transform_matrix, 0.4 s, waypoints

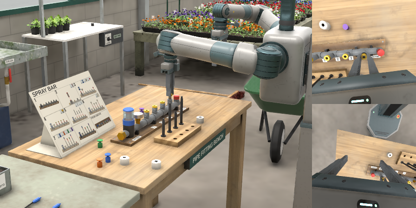R 440 -282 268, 0 0 -100, 0 100 0, 128. L 636 -102 116, 0 0 -100, 0 -100 0, 23. Base. Camera -354 2110 842, 41 -86 -31, -90 -44 0
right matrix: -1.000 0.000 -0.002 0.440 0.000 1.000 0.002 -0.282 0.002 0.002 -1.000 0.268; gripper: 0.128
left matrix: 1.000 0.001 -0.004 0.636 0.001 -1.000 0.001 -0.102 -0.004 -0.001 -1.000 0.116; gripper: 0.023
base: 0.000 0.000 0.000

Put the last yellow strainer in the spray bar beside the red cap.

right matrix: -1.000 0.000 -0.001 0.440 0.000 1.000 0.001 -0.282 0.001 0.001 -1.000 0.268
left matrix: 1.000 0.002 -0.003 0.636 0.002 -1.000 0.000 -0.102 -0.003 0.000 -1.000 0.097; gripper: 0.000
